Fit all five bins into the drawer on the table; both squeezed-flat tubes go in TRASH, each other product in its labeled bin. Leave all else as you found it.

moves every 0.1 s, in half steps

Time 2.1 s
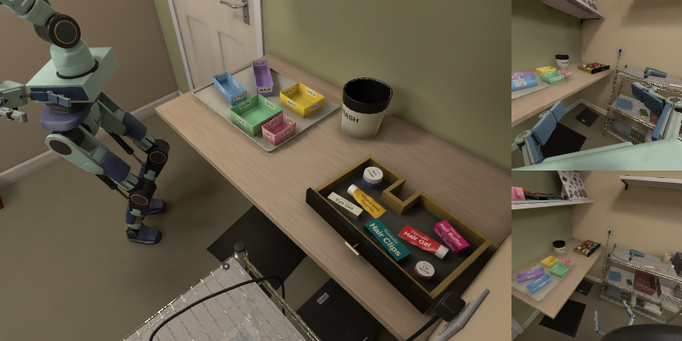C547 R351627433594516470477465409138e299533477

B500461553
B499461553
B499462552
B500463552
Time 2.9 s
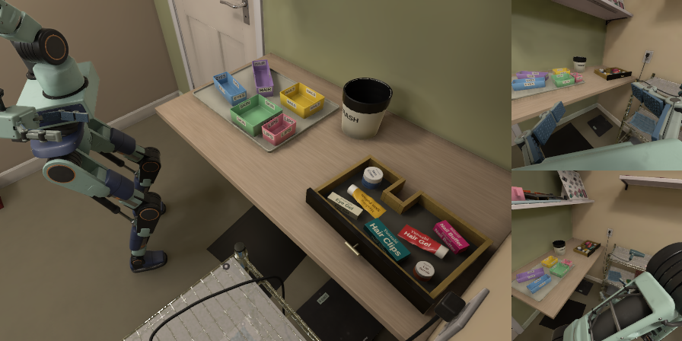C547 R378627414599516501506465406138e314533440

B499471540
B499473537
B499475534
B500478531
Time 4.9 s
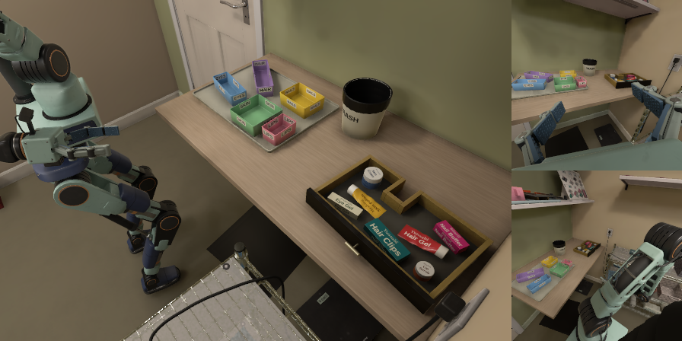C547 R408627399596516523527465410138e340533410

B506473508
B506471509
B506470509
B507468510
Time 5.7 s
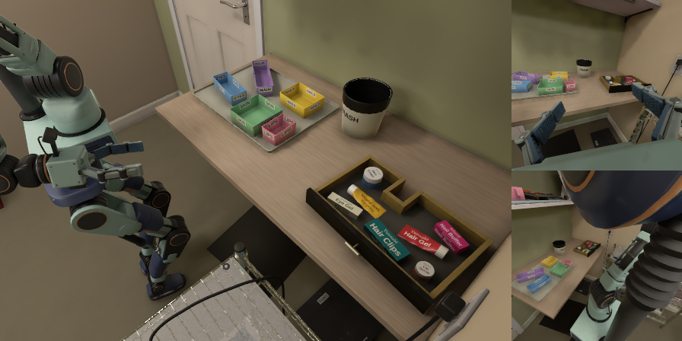C547 R430627382594516529533465412138e361533389

B508462511
B508461512
B509461512
B509461512
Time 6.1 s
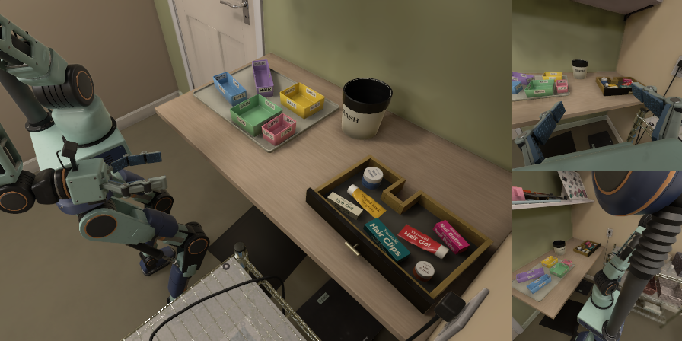C547 R444627372593516532536465413138e375533376

B508461512
B508462512
B508462511
B508463511
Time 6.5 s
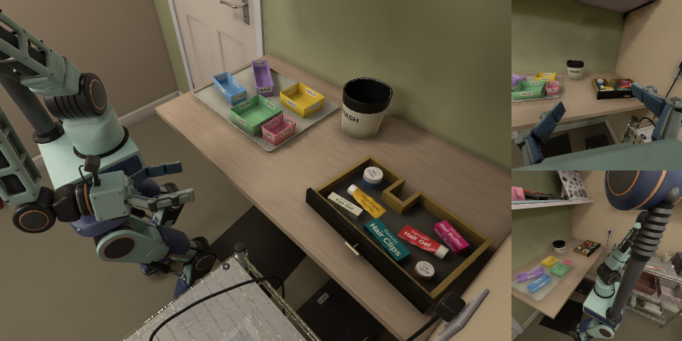C547 R458627363592516536539465415138e390533365

B507465511
B507466511
B507467510
B507469509
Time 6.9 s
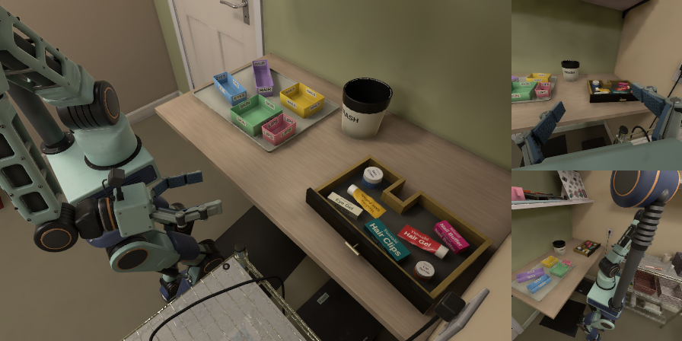C547 R472627355591516539542465416138e403533355

B506471509
B505473508
B505475508
B505477507
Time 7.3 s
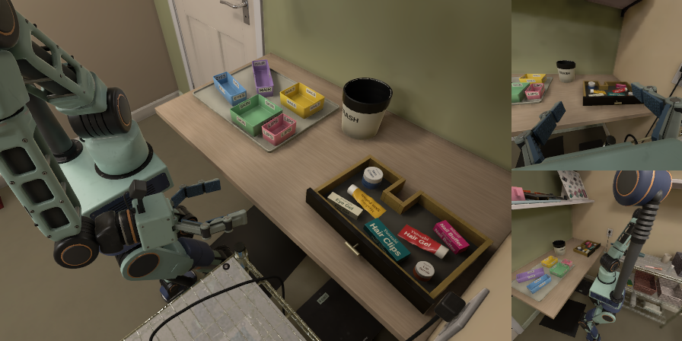C547 R481627350590516541544465417138e413533347

B504480506
B504483505
B503486504
B502488504
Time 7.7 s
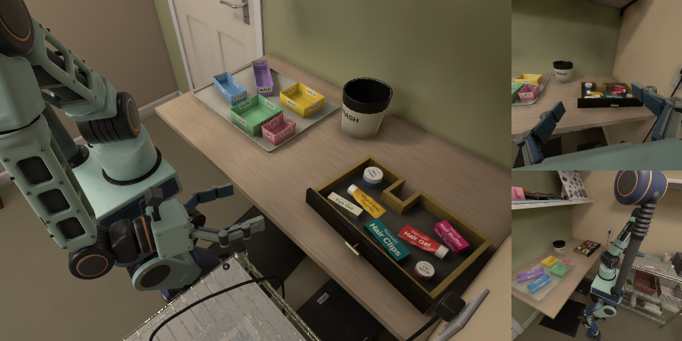C547 R489627346589516543545465418138e420533342

B502491503
B501495502
B501498500
hold
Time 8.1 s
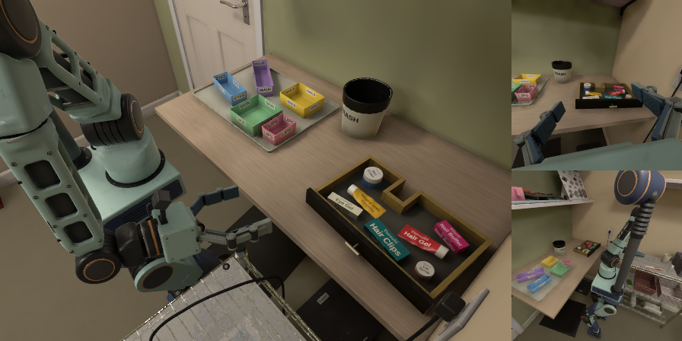C547 R491627345589516543546465418138e423533340

hold
R507502505496496501497
R515506511491488502489
R528510521485480504500
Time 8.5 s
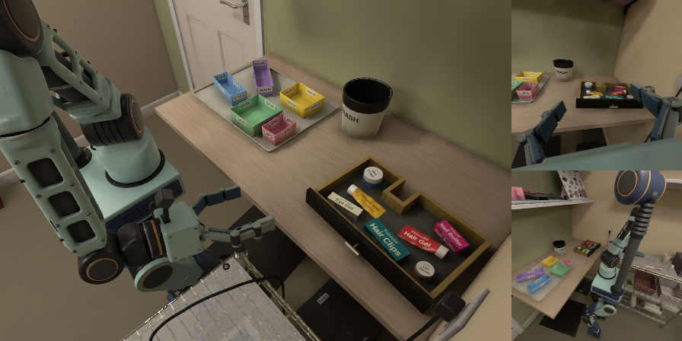C547 R493628346587518546549463421130e424532341

R538512526482476507489
R542514530478472508500
R543516532478472508489
R542516530478472508500
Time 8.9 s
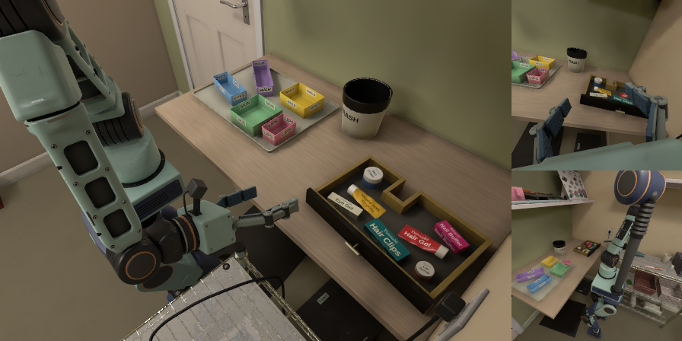C547 R502631352575530559566455440114e431531345

R540516529478472508490
R542516530477474509500
R542516530475474508490
R542514530475474508500
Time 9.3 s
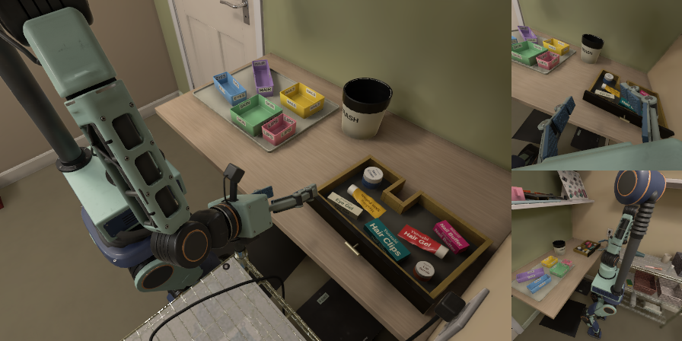C547 R511635359559546567579451464098e438530350

R542516530475476508489
R543516532474476509500
R544516531474476509489
R544516531474476509500
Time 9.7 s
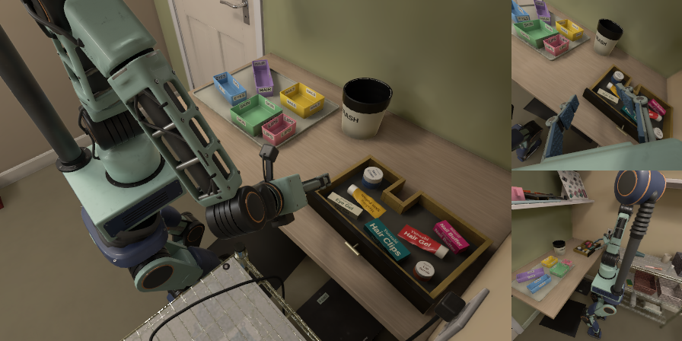C547 R520638366542562566587452489082e445529355

R543516529474476509489
R543516529472478508500
R544516531471478509488
R543516532471478509500
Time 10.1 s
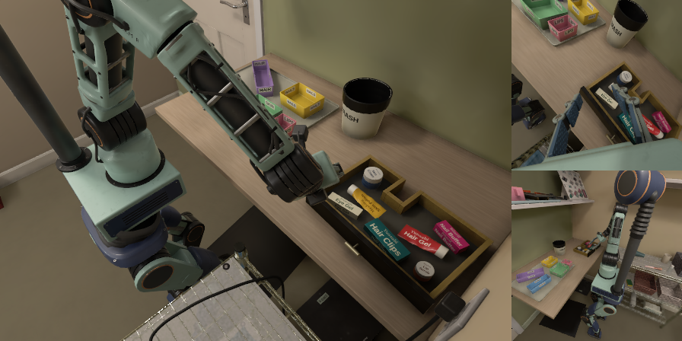C547 R530642372525577558590459515065e452530362

R546516532470480507488
R547516531470482507500
R544516531470482507489e538512533
R544518531470480507500
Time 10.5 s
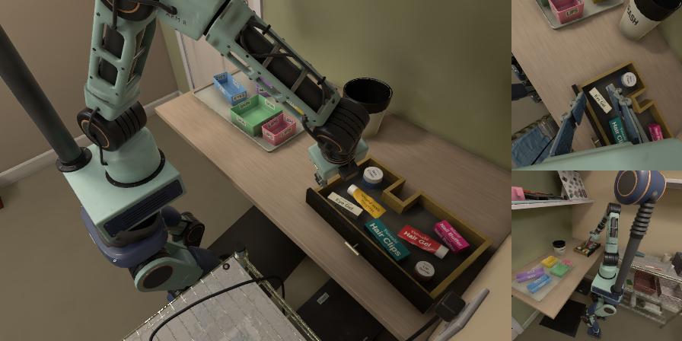C547 R540646379512590541588471537047e461532369

R544520531468482506492
R544524531468484506500
R542528528467484504497
R538534523467484504500
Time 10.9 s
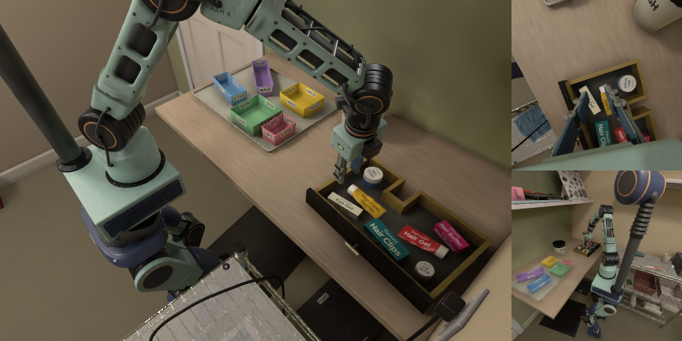C547 R549651385503598520583486554036e472537380

R532536522467486504500
R524530516476490502500
R516522510484494500500
R507510502492498499500
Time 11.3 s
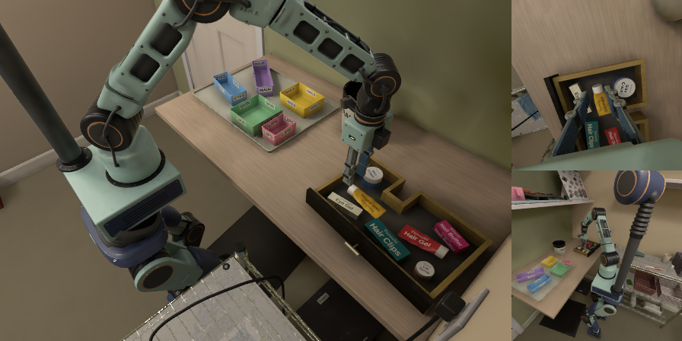C547 R555658389500600501578499562037e479543389

hold
hold
hold
R498510501
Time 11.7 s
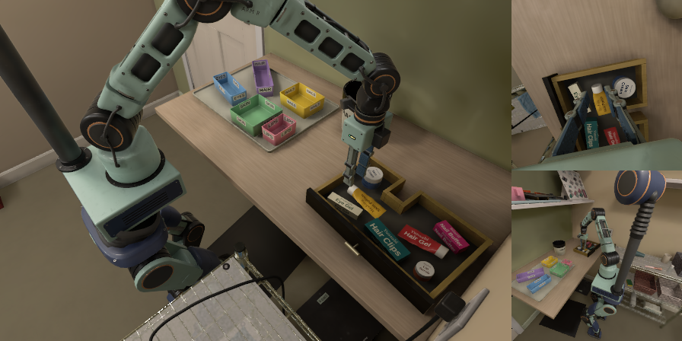C547 R555658389500600500578500562037e479543390

R500520503
R500534503501498502500
R500544500
R500544500
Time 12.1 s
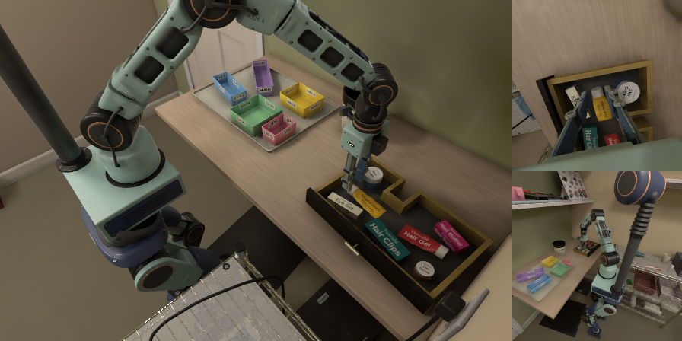C547 R555665389499600500578500563037e482546390

R500534500
R498526501
R500518500
R500510500
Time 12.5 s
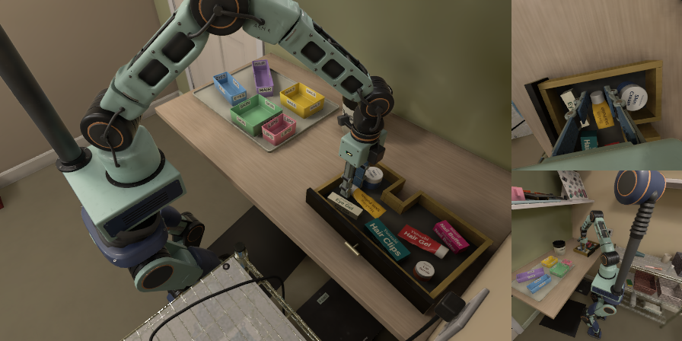C547 R555671390499600500578500563037e484548390

hold
hold
R500500500500500500485
hold
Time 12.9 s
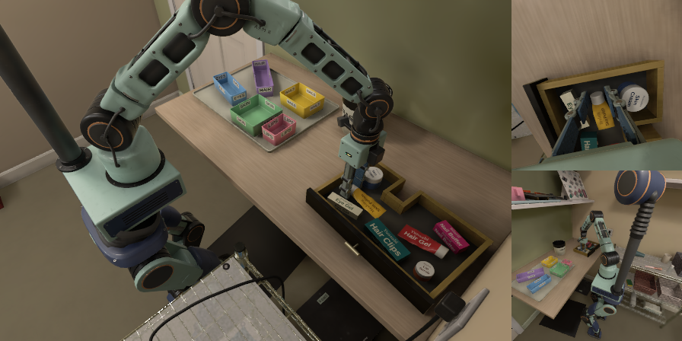C547 R555671390499600500578500563035e485549390

hold
hold
hold
hold
R500488500
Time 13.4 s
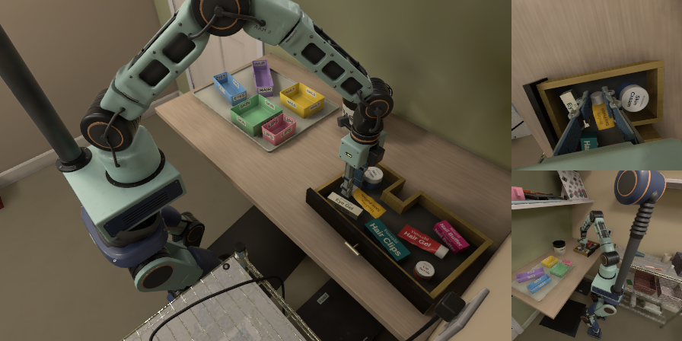C547 R555671390499600500578500563026e485549390

R500472500
R500448500
R501428502
R502416509503502503500
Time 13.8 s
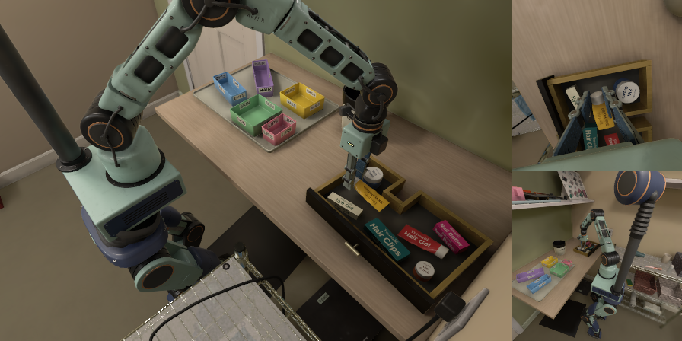C547 R555661390500600500578500563026e480544390

R505412522505506506500
R512422551512510511500
R518434577520514514500
R523446588526518518500
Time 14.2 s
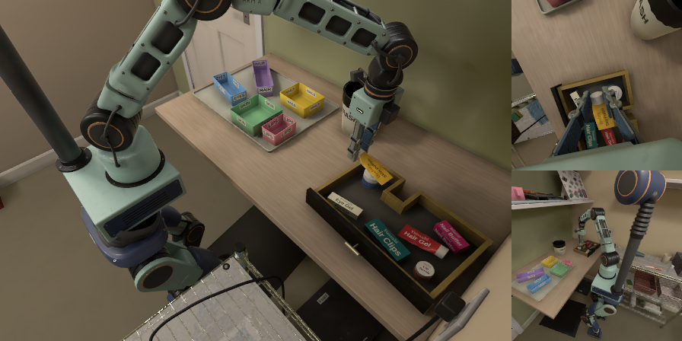C547 R557645397495600507581500558026e480543391

R525448591527520516500
R524450593529518515500
R523448596529518515500
R525450594530520514500
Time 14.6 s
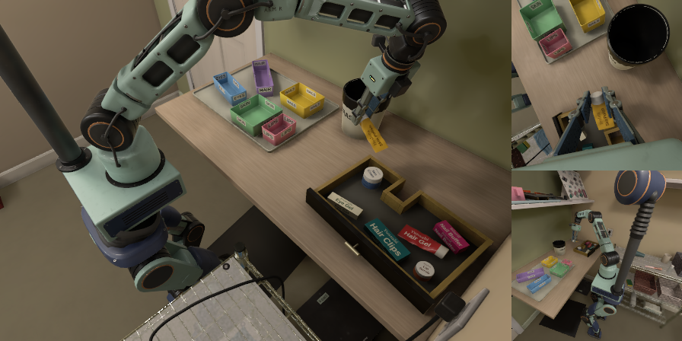C547 R562632420484594530589501545026e487551393

R525450594530520514500
R525448594530518511500
R525452594529518509500
R525462597528516508500
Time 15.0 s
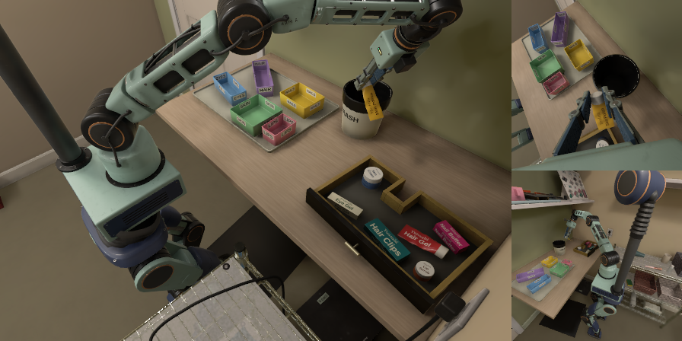C547 R568620440482584551595501532026e493560394

R526478596522514505500
R525498589514510504500
R521510577507504502500
R515514555
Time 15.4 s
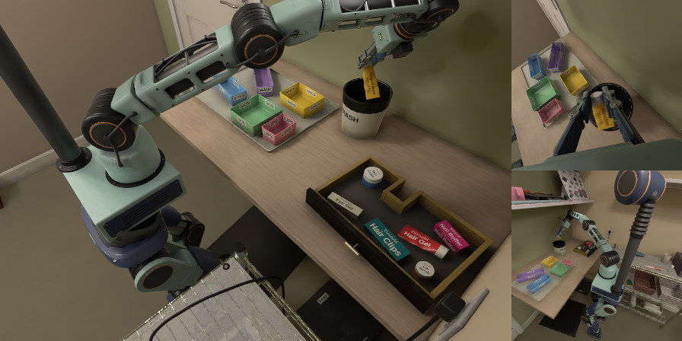C547 R572619460483577561597501526026e498571401

R512510532
R506504513
hold
hold
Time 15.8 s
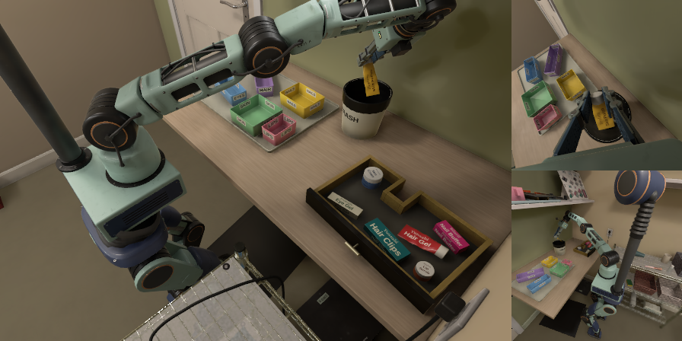C547 R574620464483577562597501525026e500577404

hold
R501510502502502499500
R503522500
R503538500
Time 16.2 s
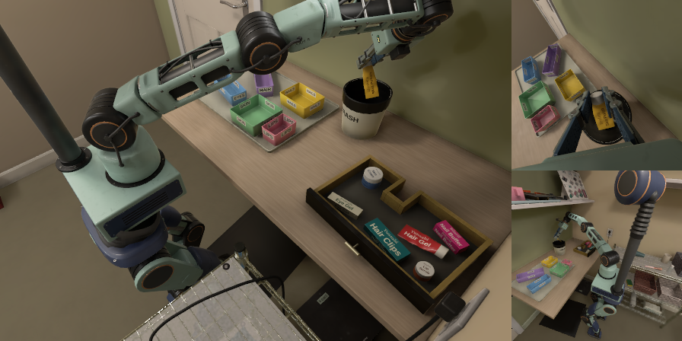C547 R574623464484576563597500525026e499575403

R503554500
R500562500
R499562498
R500562500499500498500
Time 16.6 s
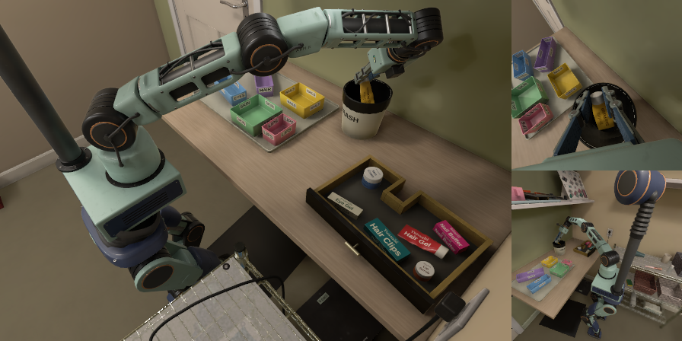C547 R574637464484576563597500525026e499575402

R500558500
R500544500
R500528500500500500510
R500514500500500500506
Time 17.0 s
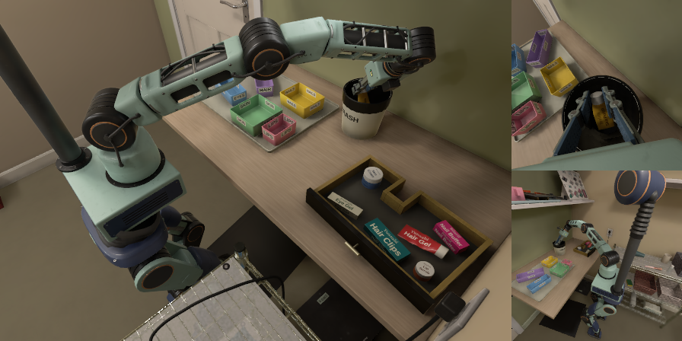C547 R574645464484576563597500525030e500577402

hold
hold
hold
hold
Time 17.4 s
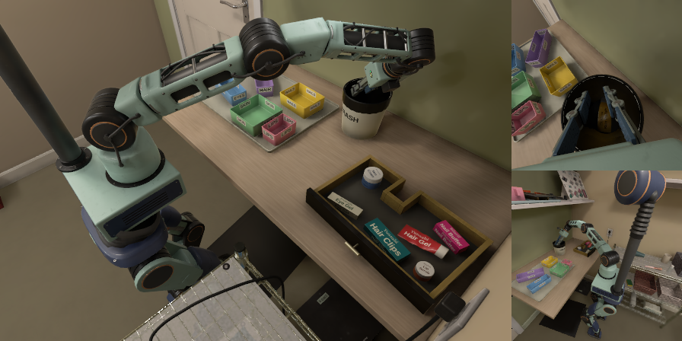C547 R574645464484576562597500525033e500577402

hold
hold
R500488500
R500472500
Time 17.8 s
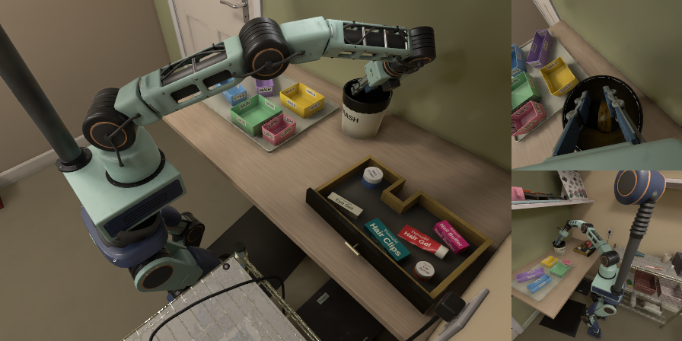C547 R574644464484576562597500525033e500577402

R500448500
R499430496500502500503
R499430483500512500500
R497442469500524500505e465416464
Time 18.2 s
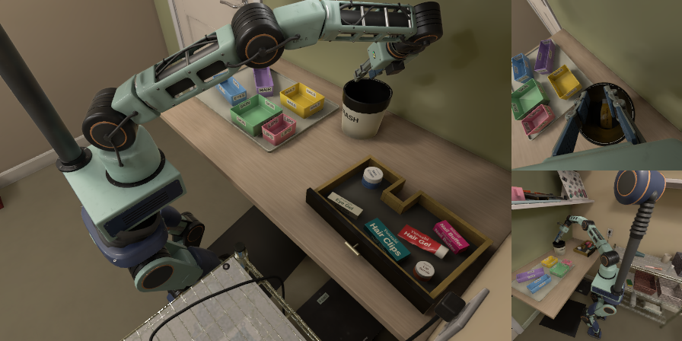C547 R574630462488577563598500518037e497570401

R496464456500532500500e454408458
R494490450500534500503
R496510449500536500500
R497516447500536500500
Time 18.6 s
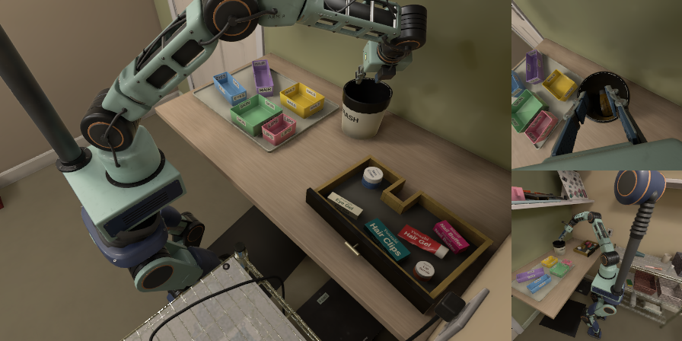C547 R573628451506576564600499492041e487552392

R497518447500536500500
R496520449500536500505
R496520449498536501500
R496518449498536501503
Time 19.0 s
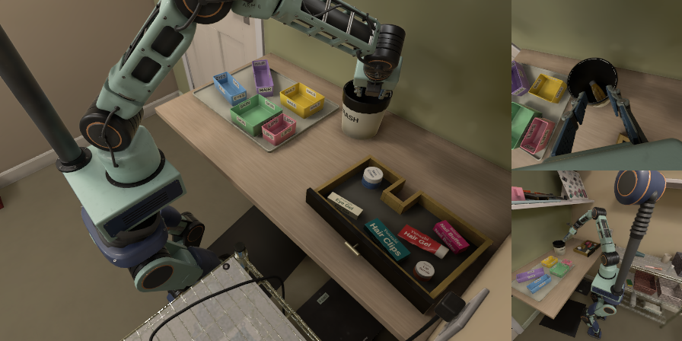C547 R572633440523576560594500465047e478542388

R496518449500536500500
R494518450500536500500
R496520449500536500503
R496520449500536500505
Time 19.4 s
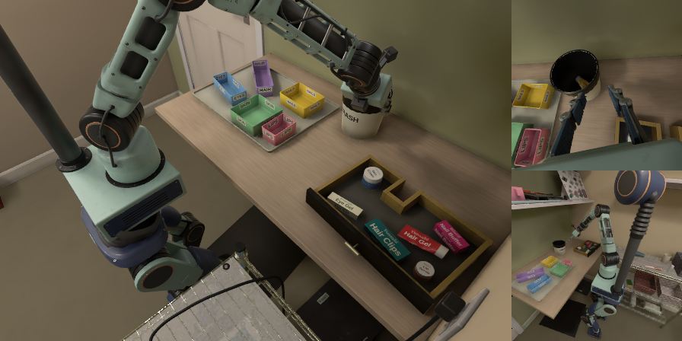C547 R571637428539576552580500441053e471536386

R496518449498536501500
R496518449498536501503
R495520451500536500500
R496520449500536500500
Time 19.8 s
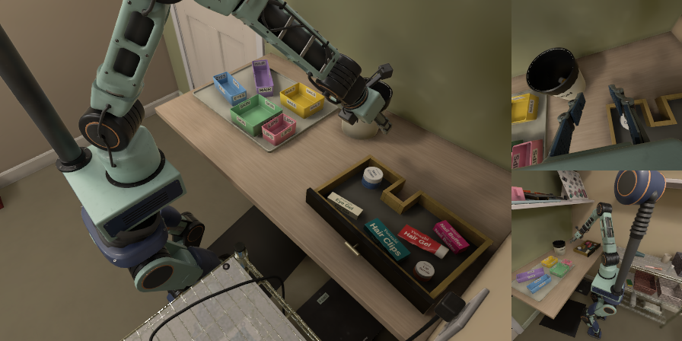C547 R570641417551576539561500421057e467533385

R494520450500536500500
R495522451500536500504
R495526454500536500500
R495532457498536501500e503508458
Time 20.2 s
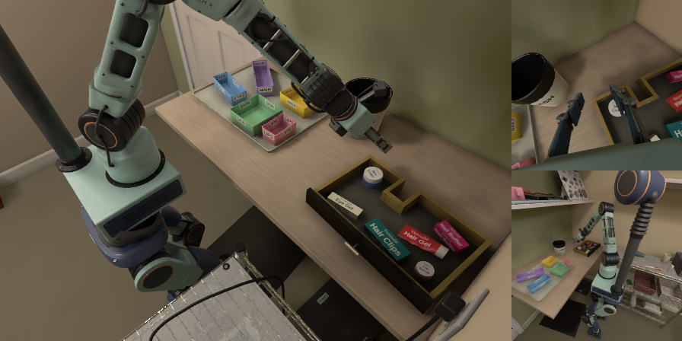C547 R570645408560576526540500408061e464532382

R495536463498532501500e511522423
R497530469500530500500e513530410
R498526473500528500500e514532427
R496532474500532500500
